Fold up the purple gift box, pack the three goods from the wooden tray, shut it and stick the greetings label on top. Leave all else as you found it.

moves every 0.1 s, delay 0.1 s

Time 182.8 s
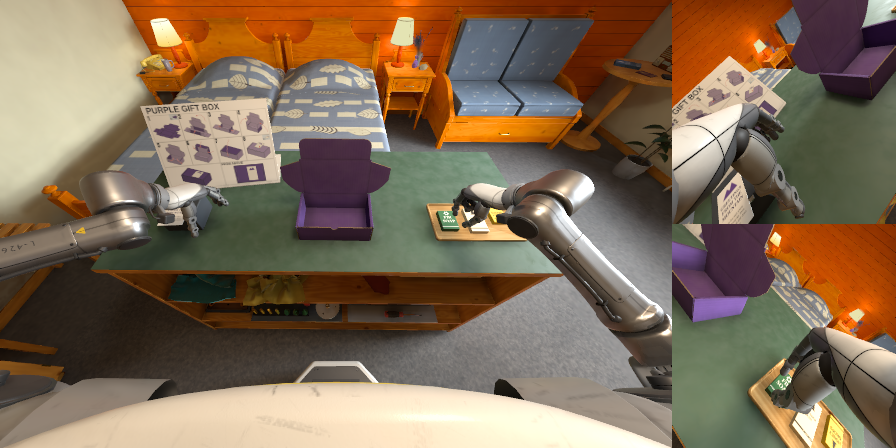C553 R587627351498600504465495594013t515530634i517572635m507547580r489543571e635608248 L408627350502600505466505406104t509510633i524387635m506393635r489392632e344562251 E500552

Lm500497500
Rt499495501i500506501m500500504r500500501
Rt497484502i500519502m499502520r500498514
Rt495471501i503527502m498523544r499511541
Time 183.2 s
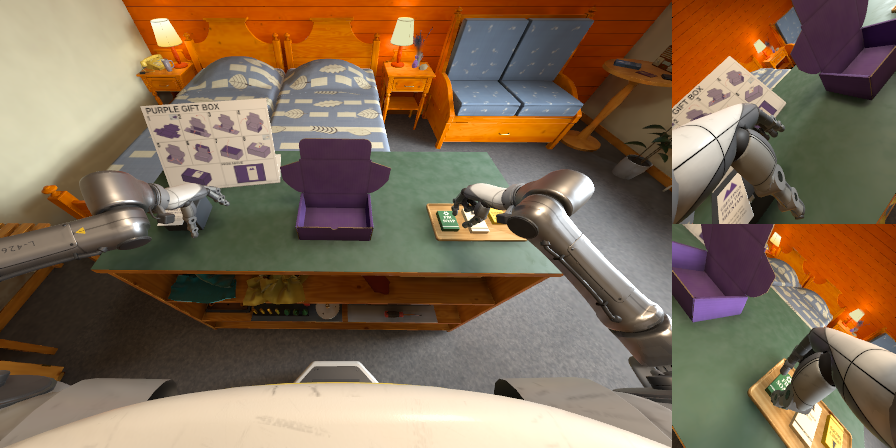C553 R587627351498600504465495594018t515527635i517576636m507547584r489543572e635608248 L408627350502600505466505406104t509510633i525387635m506388635r489387631e344562251 E500552

Rt495470498i506530498m497553547r499542556
Rt497477496i506520497m501560529r499567541
Ri505511497r501556515
Rt499494499m502517500r501525501
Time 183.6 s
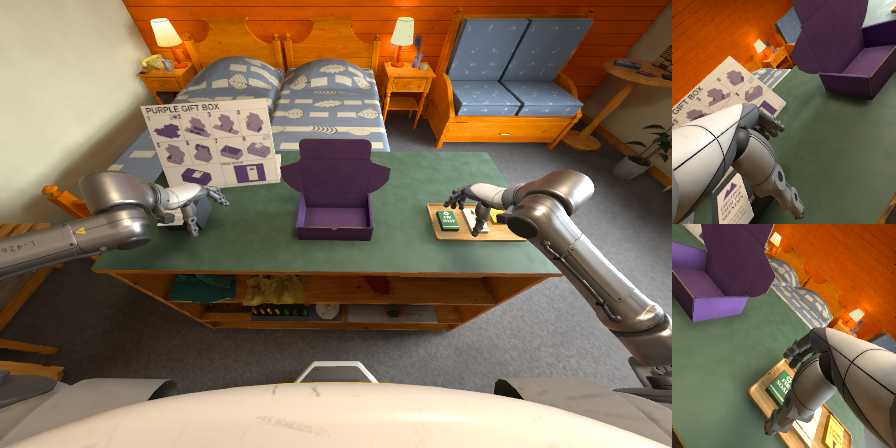C553 R587627351498600504465495594096t509494634i523610635m505603636r488596633e635608248 L408627350502600505466505406104t509510633i525387635m506388635r489387631e344562251 E500552

Rr501510498
hold
hold
Rr500501500 B500497500
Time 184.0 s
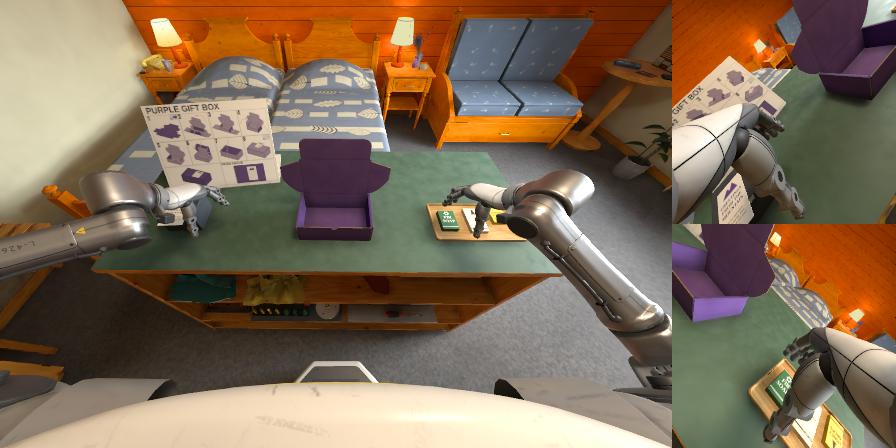C553 R587627351498600504465495594103t509490633i525612634m506612635r489613631e635608248 L408627350502600505466505406104t509510633i525387635m506388635r489387631e344562251 E500552

B502485500
B505469499
L503500499500500501500 B506457499
B506453497
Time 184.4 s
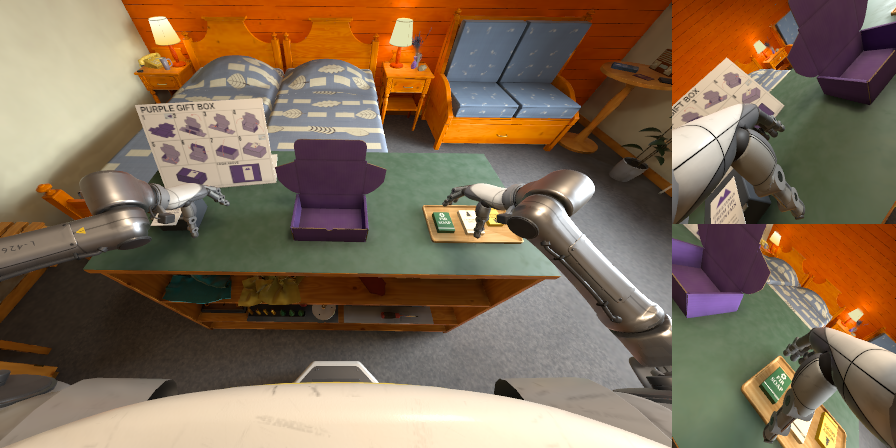C553 R588626351499600504465495594103t509490633i525612634m506612635r489613631e635607248 L409627350503600505466505406104t509510633i525387635m506388635r489387631e345562250 E500552

L503497495 B506459499
B505473500
R494496495501500499500
R493496496
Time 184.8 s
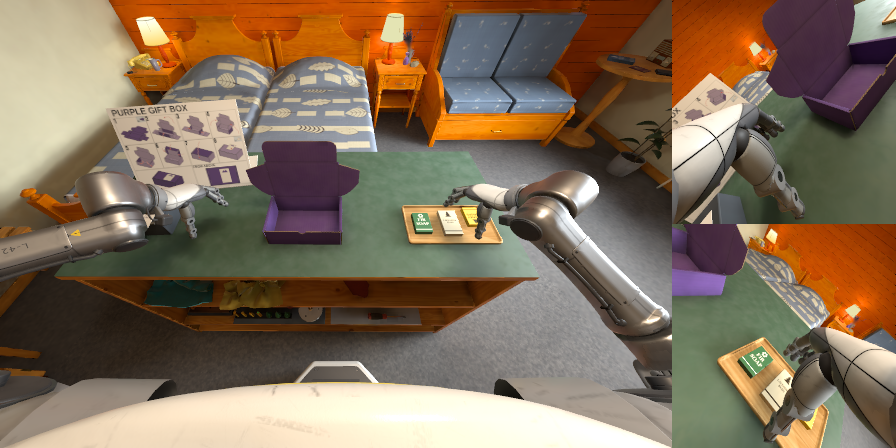C554 R586627348497600504465495594103t509490633i525612634m506612635r489613631e633607244 L407626348501600504466505406104t509510633i525387635m506388635r489387631e341560247 E500552

hold
hold
hold
hold
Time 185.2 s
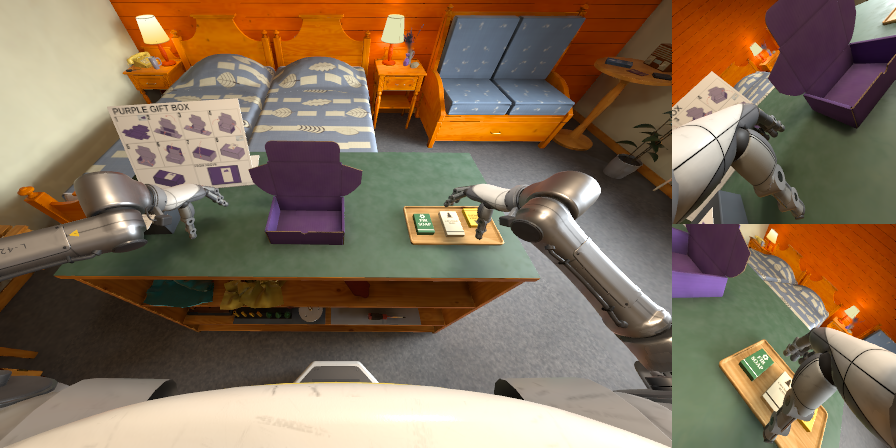C554 R588626348498600505465495594103t509490633i525612634m506612635r489613631e636607244 L408626347502600505466505406104t509510633i525387635m506388635r489387631e345559247 E500552

hold
hold
hold
hold
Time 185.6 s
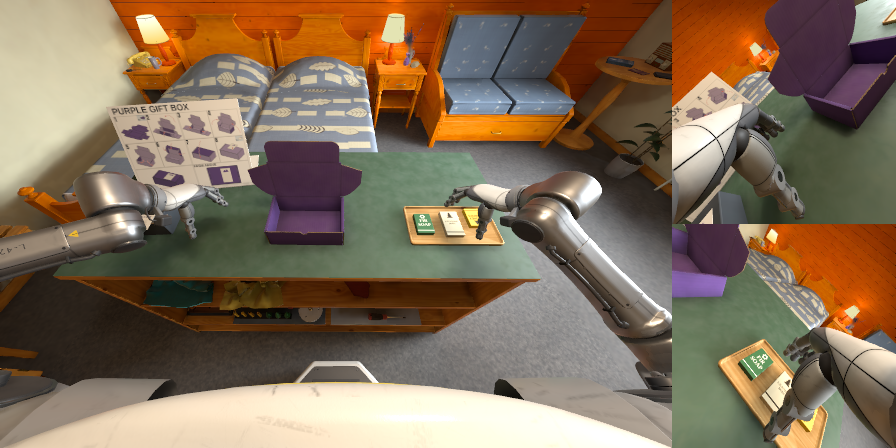C554 R588626348498600505465495594103t509490633i525612634m506612635r489613631e636606243 L408626347502600505466505406104t509510633i525387635m506388635r489387631e345559246 E500552

R501500501500495500500t500503501i500497501m500498500r500499500 L501500497500500500500
R502500503500489500500t501507501i500492501m500495500r500495500
R504500505500485499500t501509501i500489501m500492500r500492500
R505500505500483499500t502510500i500489500m500490500r500490500
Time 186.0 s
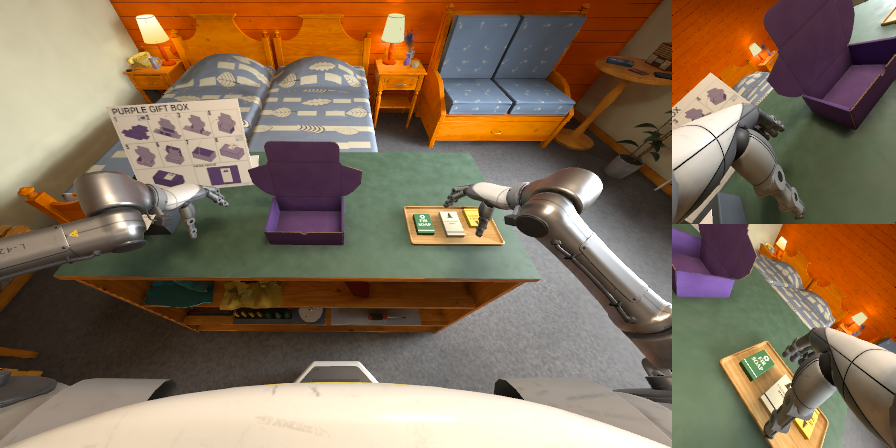C554 R588626349498600504456495590095t510495634i524606636m506609635r489610631e637604244 L409626347502600504465505406104t509510633i525387635m506388635r489387631e344559246 E500552

R505501506499482500500t502509500i500496500m500490500r500490500 L498501498
R505500506499482500500t500502500i500496500m500495501r500495500
R505500506500482500500t500503500m500496500r500495500
R505500507500482500500t500503500m500499500
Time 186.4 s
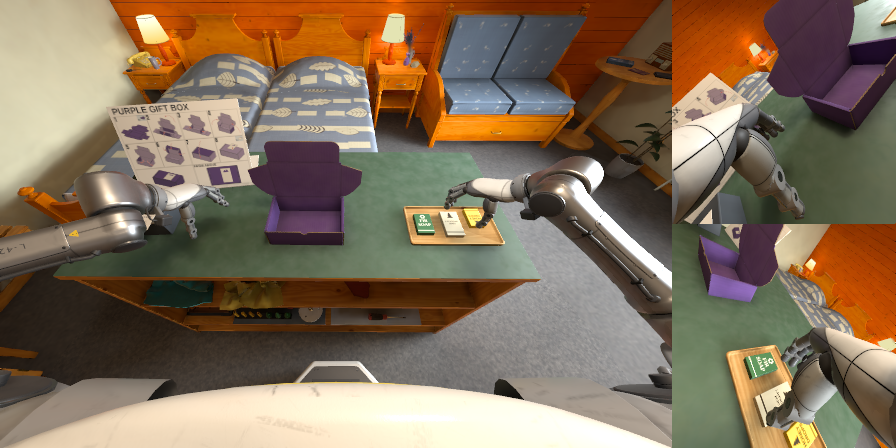C554 R590626352499600503434497575078t511503634i524597636m506598636r489599631e641597248 L409626347502600504465505406104t509510633i525387635m506388635r489387631e344559246 E500552

R505500507500482500500t500514500i500494501m500497500
R505500506500482499500t500499500i500499500m500499500
R505501506499482499500t500502500i500498500m500498500
R505501506499482500500t499495499i500503499m500500499
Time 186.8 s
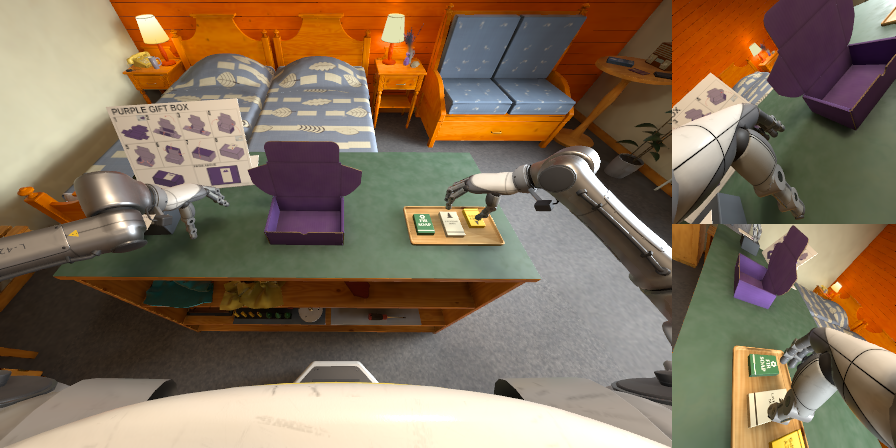C554 R592626355499600502416498555069t512509635i524594636m506596635r489597631e642592255 L409626347502600504465505406104t509510633i525387635m506388635r489387631e344559246 E500552

R505500506500482500500m500501500
R505500506500482500500m500501500
R505500506499482499500
R504500506499482499500
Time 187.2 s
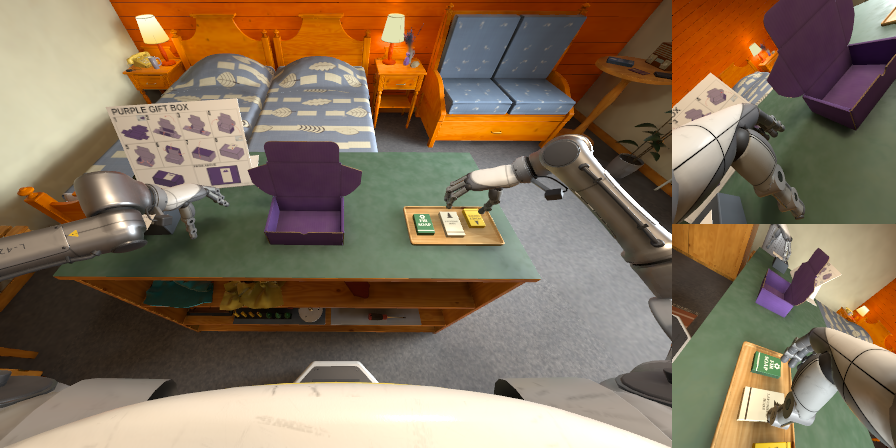C554 R594626359499600501405498531073t511506634i524596635m506596635r489596631e640589263 L409626347502600504465505406104t509510633i525387635m506388635r489387631e344559246 E500552

R504500507500482499500
R504502506500483500500
R503513504500487500500
R502524502500491499500
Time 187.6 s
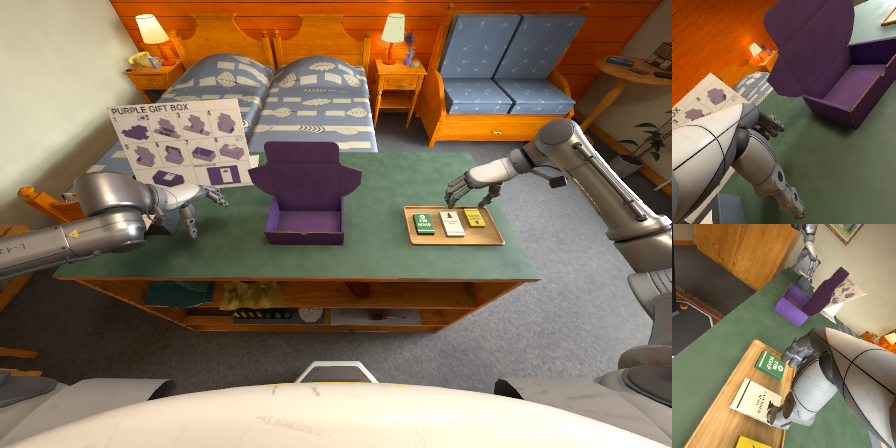C554 R595627362499600500400499505073t511506634i524596635m506596635r489596631e636587273 L409626347502600504465505406104t509510633i525387635m506388635r489387631e344559246 E500552

R501530500500495499500
R500528499
R500518498
hold
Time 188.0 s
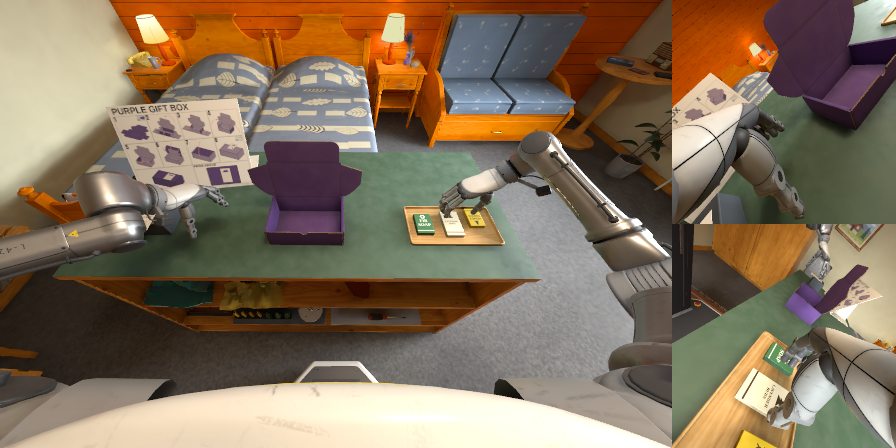C554 R596638362500600500400500499073t511506634i524596635m506596635r489596631e633591275 L409626347502600504465505406104t509510633i525387635m506388635r489387631e344559246 E500552

R500501498
hold
R500501499
R500509499500501500500
R500517498
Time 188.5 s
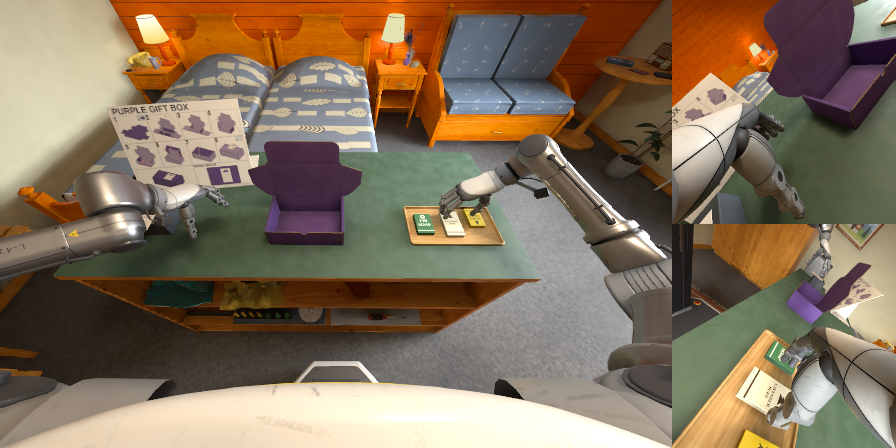C554 R596639362500600500400500499073t511506634i524596635m506596635r489596631e633592275 L409626347502600504465505406104t509510633i525387635m506388635r489387631e344559246 E500552

R499522497
R500523497
R499523497
R499520497
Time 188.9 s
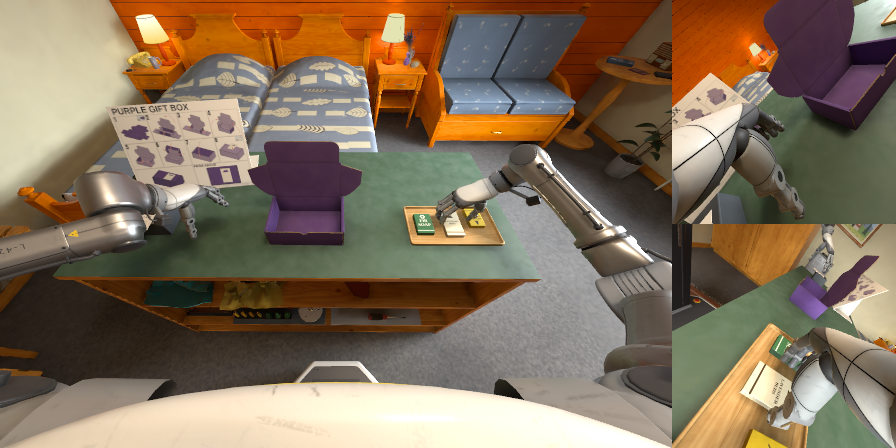C554 R596647362500600499400500499073t511506634i524596635m506596635r489596631e631596275 L409626347502600504465505406104t509510633i525387635m506388635r489387631e344559246 E500552

R500512498501501500500
R500505498
hold
hold
